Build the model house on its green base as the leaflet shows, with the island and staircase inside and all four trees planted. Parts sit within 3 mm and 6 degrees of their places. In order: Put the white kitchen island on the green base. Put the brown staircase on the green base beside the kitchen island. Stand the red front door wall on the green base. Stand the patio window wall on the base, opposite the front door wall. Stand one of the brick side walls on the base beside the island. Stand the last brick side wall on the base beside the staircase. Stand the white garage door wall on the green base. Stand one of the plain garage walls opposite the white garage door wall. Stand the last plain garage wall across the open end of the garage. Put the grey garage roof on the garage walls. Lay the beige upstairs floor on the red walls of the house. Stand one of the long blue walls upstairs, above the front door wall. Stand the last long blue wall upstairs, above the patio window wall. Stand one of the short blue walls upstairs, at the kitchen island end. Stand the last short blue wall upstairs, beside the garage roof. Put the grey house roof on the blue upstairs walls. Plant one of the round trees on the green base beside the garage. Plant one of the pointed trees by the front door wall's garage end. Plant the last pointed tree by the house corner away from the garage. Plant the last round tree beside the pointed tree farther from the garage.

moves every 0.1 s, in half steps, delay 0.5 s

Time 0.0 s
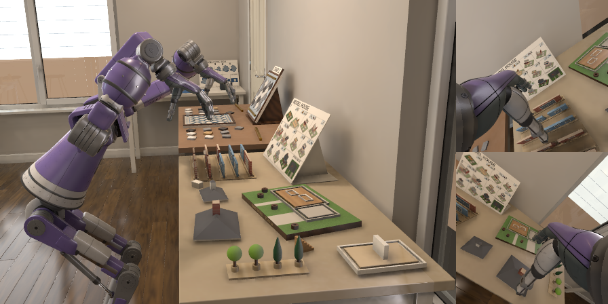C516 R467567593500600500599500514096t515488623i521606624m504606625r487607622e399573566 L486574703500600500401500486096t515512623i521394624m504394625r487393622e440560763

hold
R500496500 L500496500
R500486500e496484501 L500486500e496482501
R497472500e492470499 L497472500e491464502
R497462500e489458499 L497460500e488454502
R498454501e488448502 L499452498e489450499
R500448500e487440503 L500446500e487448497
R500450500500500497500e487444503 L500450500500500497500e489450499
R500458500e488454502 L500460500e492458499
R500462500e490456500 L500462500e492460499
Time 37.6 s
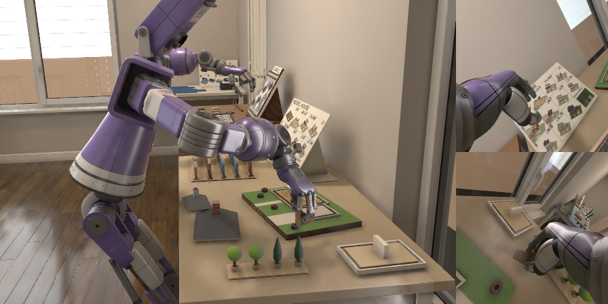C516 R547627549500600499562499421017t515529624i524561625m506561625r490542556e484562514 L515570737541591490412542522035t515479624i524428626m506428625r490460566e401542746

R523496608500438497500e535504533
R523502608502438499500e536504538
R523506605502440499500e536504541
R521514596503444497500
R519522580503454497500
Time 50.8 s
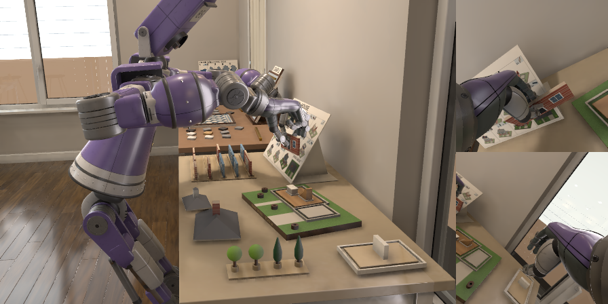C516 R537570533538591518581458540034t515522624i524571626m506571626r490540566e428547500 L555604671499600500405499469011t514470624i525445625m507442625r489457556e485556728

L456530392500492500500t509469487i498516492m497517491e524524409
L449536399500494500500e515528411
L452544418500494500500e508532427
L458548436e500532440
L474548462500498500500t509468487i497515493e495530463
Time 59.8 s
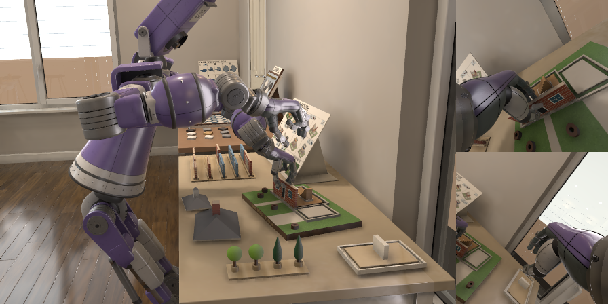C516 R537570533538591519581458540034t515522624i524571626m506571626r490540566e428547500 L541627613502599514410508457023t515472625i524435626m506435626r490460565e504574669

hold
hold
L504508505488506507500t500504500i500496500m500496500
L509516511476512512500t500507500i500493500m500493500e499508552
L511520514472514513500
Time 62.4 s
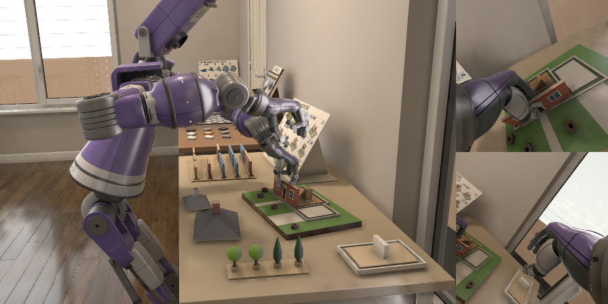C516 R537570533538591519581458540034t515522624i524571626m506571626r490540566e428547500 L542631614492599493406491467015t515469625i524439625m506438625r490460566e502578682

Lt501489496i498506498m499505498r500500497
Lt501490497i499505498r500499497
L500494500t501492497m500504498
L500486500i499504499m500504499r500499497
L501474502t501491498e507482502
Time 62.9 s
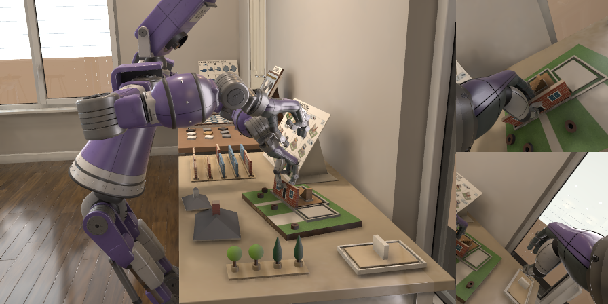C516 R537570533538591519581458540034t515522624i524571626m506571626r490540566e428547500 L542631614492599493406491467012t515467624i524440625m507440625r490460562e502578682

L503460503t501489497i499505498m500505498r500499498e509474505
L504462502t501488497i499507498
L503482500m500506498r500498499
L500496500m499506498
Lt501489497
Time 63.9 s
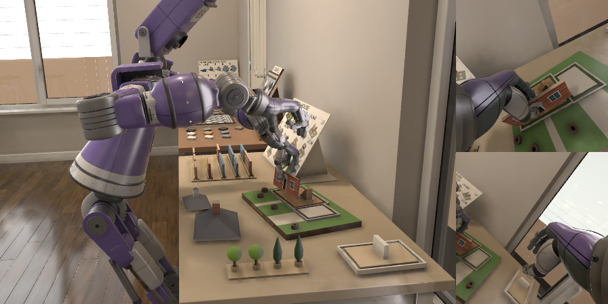C516 R537570533538591519581458540034t515522624i524571626m506571626r490540566e428547500 L543623614492599493406491467012t515468624i523440625m507440625r490457556e503573683

L497500500502500496500t500495499i499503499m500502499r500501501
L492500499504500489500t500496499i499502499r500501502
L489502499507502484500t500494499
L487502500508502481500i500503499m500503499
L489500499504500486500t501493499i500504499
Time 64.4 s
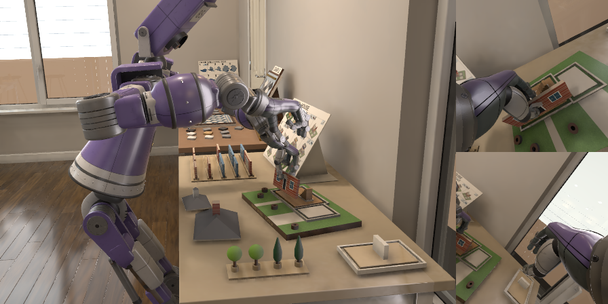C516 R537570533538591519581458540034t515522624i524571626m506571626r490540566e428547500 L543623615492599493406491467013t515468624i524441626m506440625r490456555e503573683

L494500499502500493500
hold
Lt501496499i499503499r500500501
Lt501497499i499502499m499502499r500501502
Lt500498499r500501503
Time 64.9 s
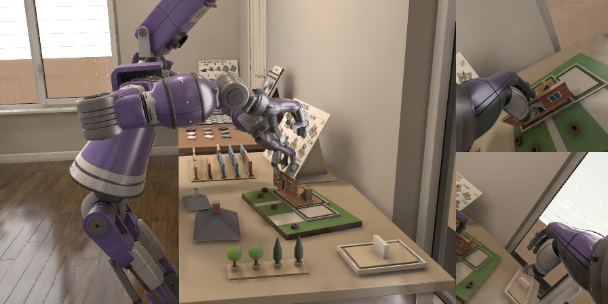C516 R537570533538591519581458540034t515522624i524571626m506571626r490540566e428547500 L541623615505600498405504468013t515469624i524440625m507440625r490457557e503574682

Li500501500r500501503
Lt500496499i500502500
Lt501493498i500503499m500502499
L500500500500498503500t501492498r500500498
L500500500501498507500
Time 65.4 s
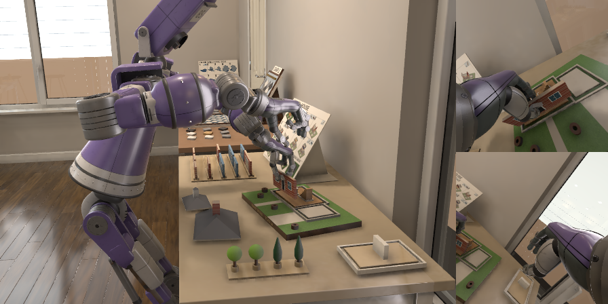C516 R537570533538591519581458540034t515522624i524571626m506571626r490540566e428547500 L541623615506600499405506468014t515469625i524441625m506440625r490458558e503574682

L502506499501498507500i499504499m500503499r500499498
L503514500t500492498m500504499r500499498
L500522500r500499498
L498524501
L500520500t501493499
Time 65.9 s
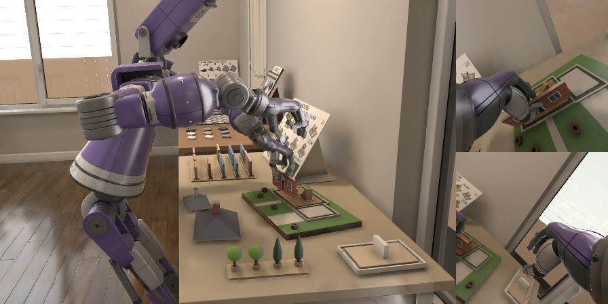C516 R537570533538591519581458540034t515522624i524571626m506571626r490540566e428547500 L541623615505600499406505467013t515469624i524440625m506440625r490459561e503574682

L500518500t501494499m500503499
L500512500t501495499i499503499
L500504503t500496499m500502499r500501501
L498500504t500497499i500502499m500501499r500501502
L497500505r500501503e501494504
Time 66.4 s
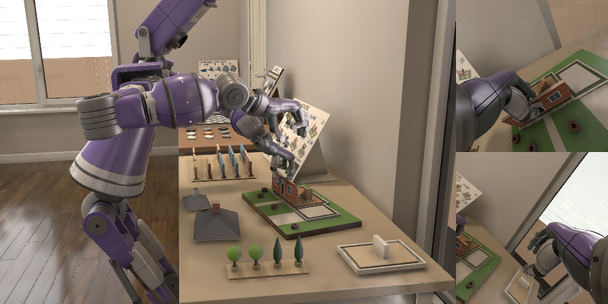C516 R537570533538591519581458540034t515522624i524571626m506571626r490540566e428547500 L541627615502600499406502467013t515469624i524441625m506440625r490457557e502576681

L498504504i500501500r500501503e503494500
L501506502503500500500t500495499i500502500
L502508499504500502500t500493498i499503499m500503499
L500506497i499504499r500499499
L500506497503500500500t500494499r500499498
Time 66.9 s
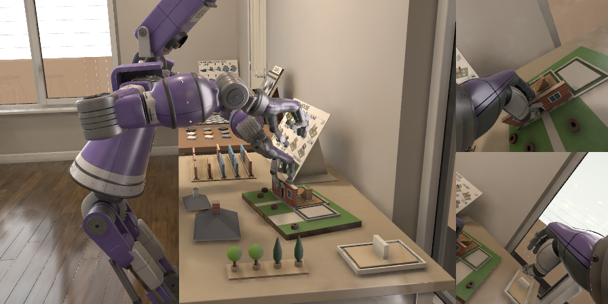C516 R537570533538591519581458540034t515522624i524571626m506571626r490540566e428547500 L540630615502600499406502467014t515470625i523441625m506440625r490458558e502577682

L500506497503500500500
hold
hold
Lt500496499i500502500m500502500
Lt500497499m500501500r500500501
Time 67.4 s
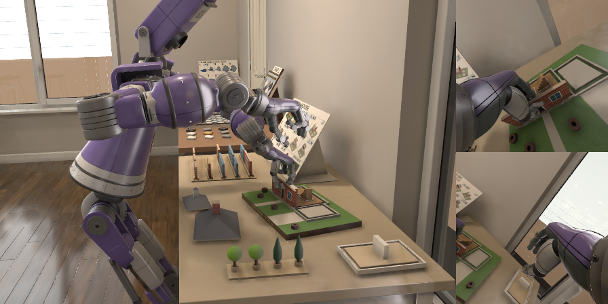C516 R537570533538591519581458540034t515522624i524571626m506571626r490540566e428547500 L540631615502600501406502467013t515469624i524441625m506440625r490459560e502577680

Lt500498499
Li500501499r500501502
Lt500498500r500501503
Lt500498500m500501500
Lt500497499
Lt500498500
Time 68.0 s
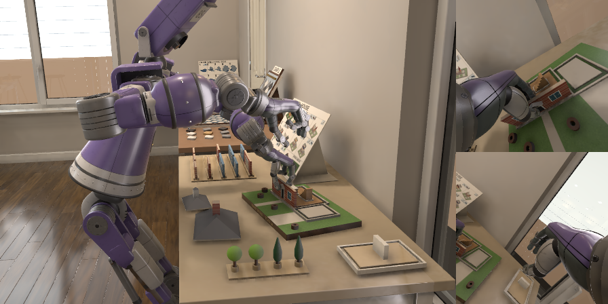C516 R537570533538591519581458540034t515522624i524571626m506571626r490540566e428547500 L540632615502600502406502467013t515469624i524441626m506440625r490458560e502577680

Lt500500499i500500501m500500499r500500499
Lt500501500i500499500m500499500
Lt500502500i500498500m500498500
Lt500502500
Li500498500m500498500
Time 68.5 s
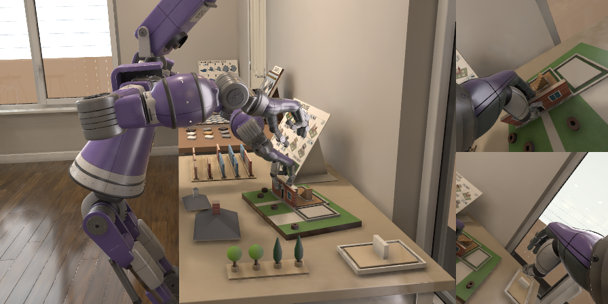C516 R537570533538591519581458540034t515522624i524571626m506571626r490540566e428547500 L540632615502600502406502467015t515470624i524440626m507440625r490459562e502577680

Lt500502500i500496500m500496500r500500502
Lt500501500r500500503
Lr500500503
Lt500499500r500500502
L500494500
L500480500r500500501
L500460500
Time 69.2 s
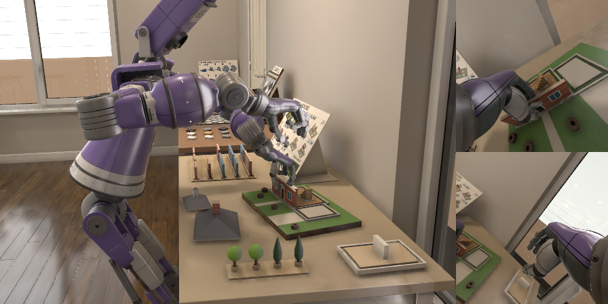C516 R537570533538591519581458540034t515522624i524571626m506571626r490540566e428547500 L540632615502600502406502467021t515472624i524436626m507436625r490459563e502577680

L500438500
L500440500
L500468500
L502488499
hold
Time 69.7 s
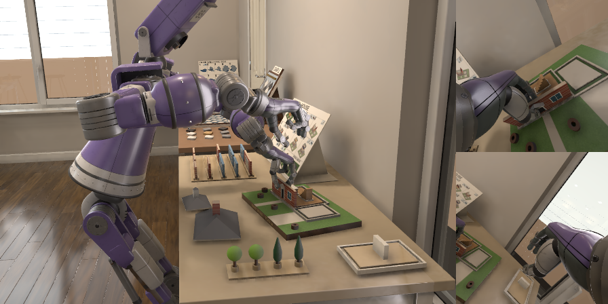C516 R537570533538591519581458540034t515522624i524571626m506571626r490540566e428547500 L540629615502600502406502467022t515472624i524435626m507435626r490459566e503576680

hold
hold
L495498517500516500500t500501500e500488531
L491498536500534500500i500499500m500499500
L489496553500550500500
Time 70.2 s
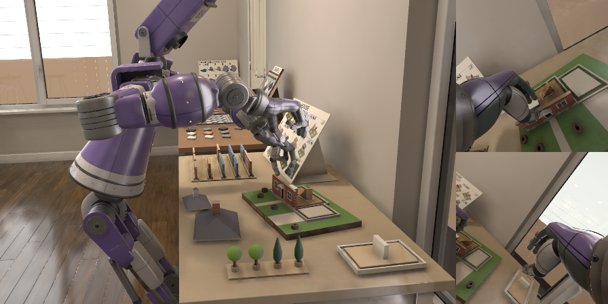C516 R537570533538591519581458540034t515522624i524571626m506571626r490540566e428547500 L541619615502600502406502467022t515471624i524435626m507435626r490459566e504572680

L485496561501560502500t500501500
L483494565500564503500e462472618
L483494568498566501500i500499500m500499500e452468619
L485494567498566501500e443470611
L483498565500564503500t500501500e439470596
L483496568500566503500e437462585
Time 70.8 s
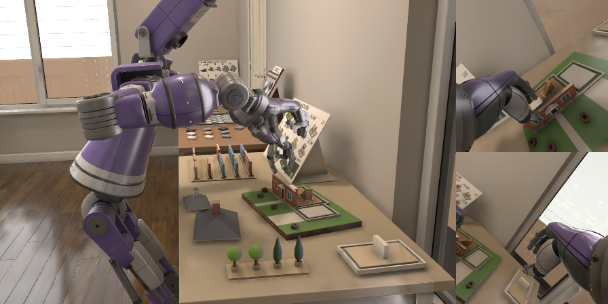C516 R537570533538591519581457540034t515522624i524571626m506571626r490540566e428547500 L539618621502600502401502489023t515472624i524434626m507434626r490459566e502569693

L483498565500566503500i500499500m500499500e442462568
L485496564498564501500
L488496564498562501500t500501500
L488498564500560503500
L486498563500562503500
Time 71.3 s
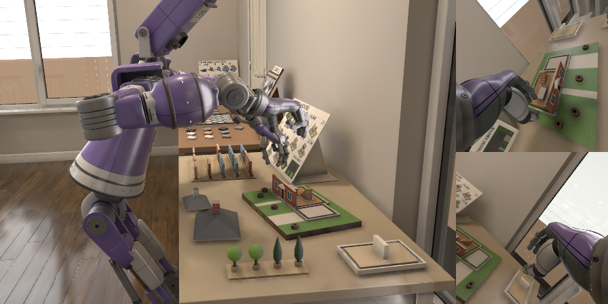C516 R537569533538590519581457540034t515522624i524571626m506571626r490540566e428547500 L534617639502600501412501548025t515473624i524433626m507433626r490459566e489561723

L486498563501564502500
L486500565501566502500
L485500564500566503500
L485500564500566503500
L483500565500566503500e511500494
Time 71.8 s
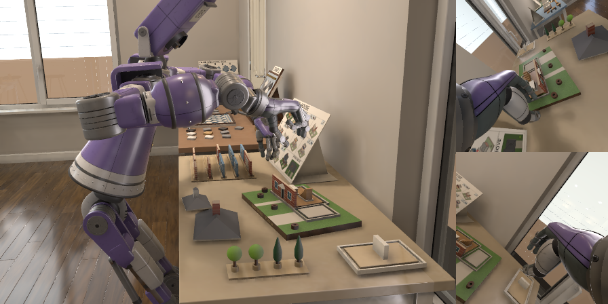C516 R537570533538591519581457540034t515522624i524571626m506571626r490540566e428547500 L530616657502600500455501589027t515474624i524432626m507432626r490459566e475554737

L483502565501566502500e515496490
L485502564503566503500
L483504565503566503500
L483506565503566503500
L485506564504566502500
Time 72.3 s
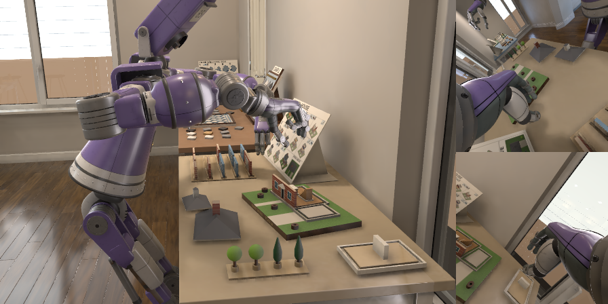C516 R537570533538591519581458540034t515522624i524571626m506571626r490540566e428547500 L525616676502600499520501598027t515474624i524432626m507432626r490459566e472556738

L483508565504566502500e514494491
L483512565503566500500e509492495
L485516561501562502500
L487518554503554503500
L490524542504542502500
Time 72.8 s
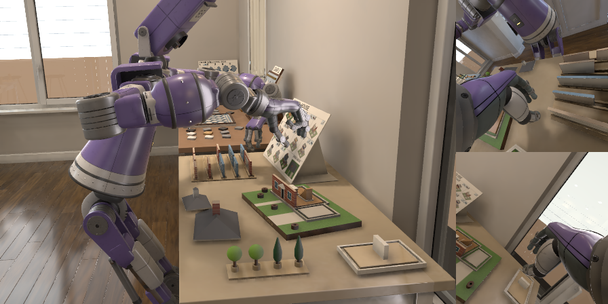C516 R537570533538591519581458540034t515522624i524571626m506571626r490540566e428547500 L521617692501600499569500573027t515474624i524432626m507432626r490459566e475556736

L493528526503528500500
L497520513503514500500
hold
L500500500
L500500500500500500500
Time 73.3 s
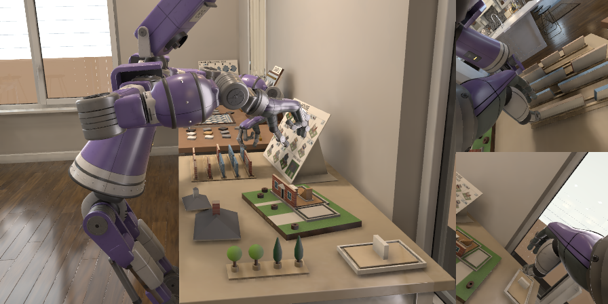C516 R537570533538591519581458540034t515522624i524571626m506571626r490540566e428547500 L517621709500600499597500523027t515474624i524432626m507432626r490459566e476556736

hold
hold
hold
L499512498
L499526496
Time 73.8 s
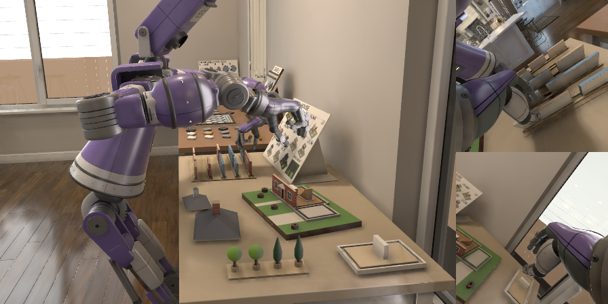C516 R537570533538591519581458540034t515522624i524571626m506571626r490540566e428547500 L516625712500600500599500510027t515474624i524432626m507432626r490459566e476557735

L500536497
L500540500
L500534500
L499522498
L500510500
hold
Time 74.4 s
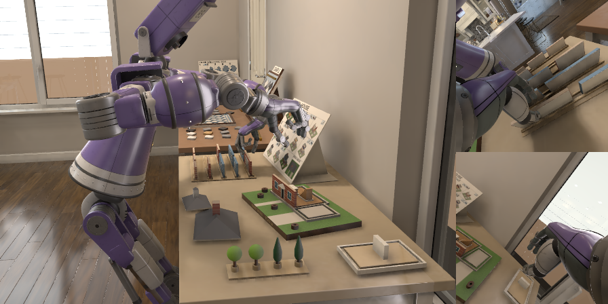C516 R537570533538591519581458540034t515522624i524571626m506571626r490540566e428547500 L516628712500600500599500510027t515474624i524432626m507432626r490459566e477558735

hold
Lt500497500i500504500m500504500
Lt500495500i500506500m500506500
Lt500495500i500506500m500506500
Lt500495500i500506500m500506500
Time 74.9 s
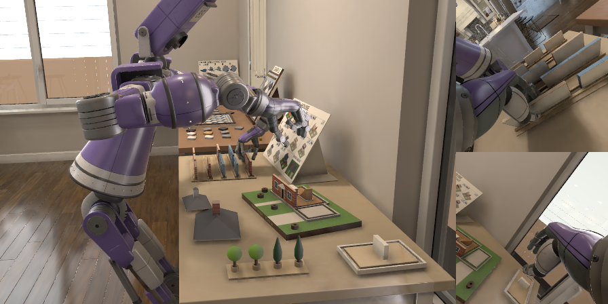C516 R537570533538591519581458540034t515522624i524571626m506571626r490540566e428547500 L516635712500600500599500510027t515474624i524432626m507432626r490459566e478562733

Lt500496500i500506500m500506500
Lt500496500
Lt500496500
Lt500499499i499502499m500502499
Lt501494498i499504498m500504498r500500499
Lt501490497i499507498m499506497r500500497
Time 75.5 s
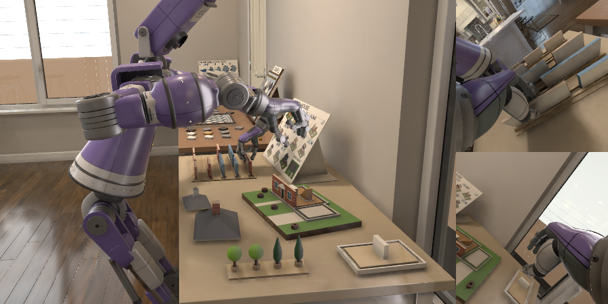C516 R537570533538591519581458540034t515522624i524571626m506571626r490540566e428547500 L516635712500600500599500510014t515468624i524440626m507440626r490459566e478562733

Lt501488496m499506497
Lt501487496i499507498m499507497r500500497
Lt501488496m500506498r500500497
L500498500t501490497i498505498m500505498
L500492500t501491497m500504498r500500497
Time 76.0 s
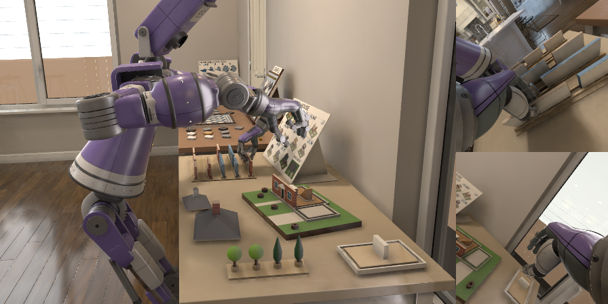C516 R537570533538591519581458540034t515522624i524571626m506571626r490540566e428547500 L516635712500600500599500510006t515465624i524444625m507444625r490459566e478562733

L500478500t501493498i499504499e503484503
L500454500m500503499r500499497
L500432500t500494498i500504499
L500422500
L500428500t500495499i499503499m499503499r500499499
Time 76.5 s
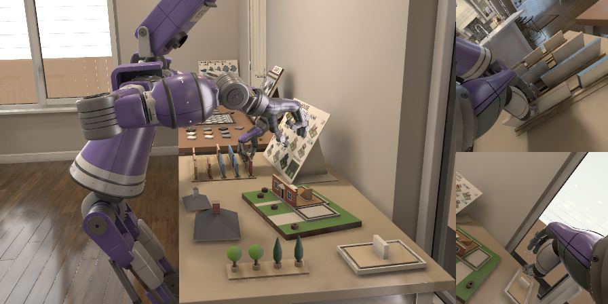C516 R537570533538591519581458540034t515522624i524571626m506571626r490540566e428547500 L516635712500600500599500510004t515464624i524445625m506445625r490459561e478562734

L500456500t500496499i499502499r500499500
L500486500m500502499r500500501
L500498500t501497499r500500502
Li500502499r500501502
hold
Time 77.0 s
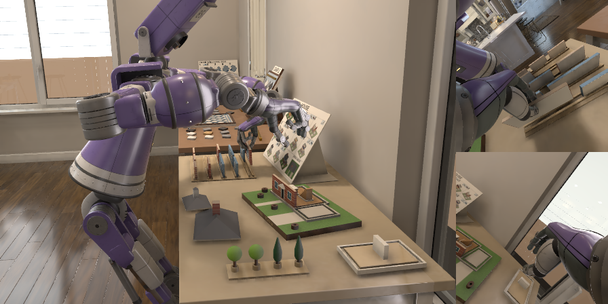C516 R537570533538591519581457540034t515522624i524571626m506571626r490540566e428547500 L516621712501600500599499510004t515464624i524445626m507445625r490458557e476555736

Lt500495499
Lt500494499
Lt500494498m499503498
L500498497500498500500i499503499r500499499
L495492484500484500500t500495499m500503499
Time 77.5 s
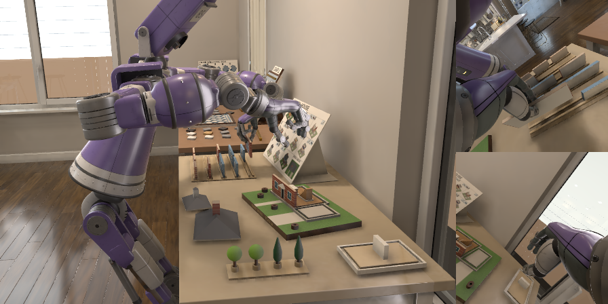C516 R537570533538591519581458540034t515522624i524571626m506571626r490540566e428547500 L516615712500600500599500510005t515465624i524445625m507445625r490458559e475554737

L489484468500468500500t500494499i499504499m500503499
L487476452500452500500t501492498m500504499r500500499e488490510
L485470440500440500500t501493498e484486513
L488470438498436501500t500495498i499503499m500503498e479490515
L491470438498434501500t500497499i500502499m500503499r500500501e476494515
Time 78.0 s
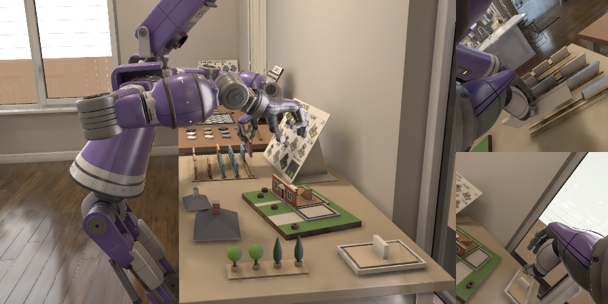C516 R537570533538591519581458540034t515522624i524571626m506571626r490540566e428547500 L515615712500600500599500511004t515465624i524445625m506445625r490458559e475554737

L496472438498434501500t500498499m500502499r500501502e477494513
L501474438498434501500i500501500r500501503e477492513
L506476438498436501500e477492513
L509474438497434500500t500495499i499502500
L513476440497434500500
